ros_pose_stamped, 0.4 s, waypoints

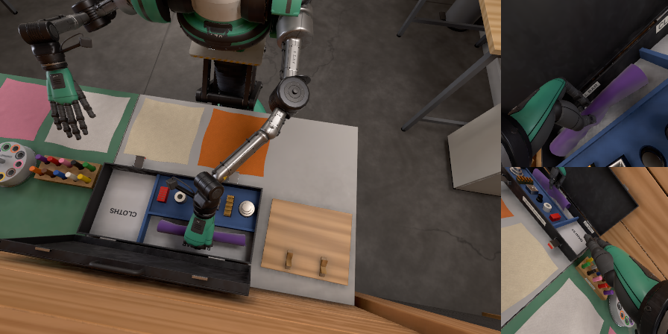R 418 -362 994, 3 0 -100, 94 33 3, 29, tips 56 104 74, 27 144 97, 5 153 102, -18 145 97, -40 123 85. L 728 47 880, 6 0 -100, -98 18 -6, 15, tips 18 -22 126, 22 -54 127, 1 -51 128, -12 -46 121, -28 -49 110. Base. Camera 777 203 1687, -35 -4 -94, -16 99 1
right_pose: {position: {x: 0.4182, y: -0.3619, z: 0.9944}, orientation: {x: 0.577, y: 0.817, z: 0.010, w: 0.010}}
right_gripper: {position: 0.0294}
right_thumb: {thumb_x: 0.0558, thumb_y: 0.1040, thumb_z: 0.0743}
right_index: {index_x: 0.0266, index_y: 0.1437, index_z: 0.0970}
right_middle: {middle_x: 0.0046, middle_y: 0.1531, middle_z: 0.1022}
right_ring: {ring_x: -0.0175, ring_y: 0.1448, ring_z: 0.0974}
right_little: {little_x: -0.0398, little_y: 0.1227, little_z: 0.0851}
left_pose: {position: {x: 0.7281, y: 0.0470, z: 0.8797}, orientation: {x: -0.641, y: 0.767, z: -0.018, w: 0.022}}
left_gripper: {position: 0.0154}
left_thumb: {thumb_x: 0.0184, thumb_y: -0.0224, thumb_z: 0.1262}
left_index: {index_x: 0.0218, index_y: -0.0542, index_z: 0.1267}
left_middle: {middle_x: 0.0009, middle_y: -0.0514, middle_z: 0.1278}
left_ring: {ring_x: -0.0121, ring_y: -0.0458, ring_z: 0.1206}
left_little: {little_x: -0.0276, little_y: -0.0493, little_z: 0.1096}
base: {forward: 0.0000, left: 0.0000, turn_left: 0.000}

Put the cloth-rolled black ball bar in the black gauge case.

right_pose: {position: {x: 0.4183, y: -0.3618, z: 0.9945}, orientation: {x: 0.577, y: 0.817, z: 0.009, w: 0.010}}
right_gripper: {position: 0.0293}
right_thumb: {thumb_x: 0.0559, thumb_y: 0.1045, thumb_z: 0.0747}
right_index: {index_x: 0.0265, index_y: 0.1438, index_z: 0.0962}
right_middle: {middle_x: 0.0045, middle_y: 0.1532, middle_z: 0.1021}
right_ring: {ring_x: -0.0175, ring_y: 0.1442, ring_z: 0.0981}
right_little: {little_x: -0.0397, little_y: 0.1233, little_z: 0.0848}
left_pose: {position: {x: 0.7276, y: 0.0474, z: 0.8686}, orientation: {x: -0.642, y: 0.767, z: -0.018, w: 0.022}}
left_gripper: {position: 0.0004}
left_thumb: {thumb_x: 0.0181, thumb_y: -0.0612, thumb_z: 0.1131}
left_index: {index_x: 0.0191, index_y: -0.0329, index_z: 0.1185}
left_middle: {middle_x: 0.0043, middle_y: -0.0402, middle_z: 0.1214}
left_ring: {ring_x: -0.0119, ring_y: -0.0449, ring_z: 0.1202}
left_little: {little_x: -0.0275, little_y: -0.0493, little_z: 0.1096}
